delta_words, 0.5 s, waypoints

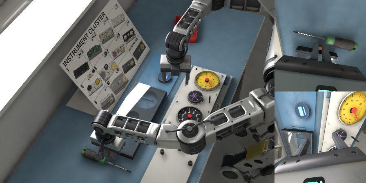R 55 1156 995, -1 100 0, 99 1 -11, 76. L -195 1229 720, 0 100 0, -90 0 43, 12. Base. Camera 1245, -6 77 63, 100 8 0

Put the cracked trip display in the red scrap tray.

R right 74 down 10 near 41 ccw 21 L right 0 close 4 B500500500
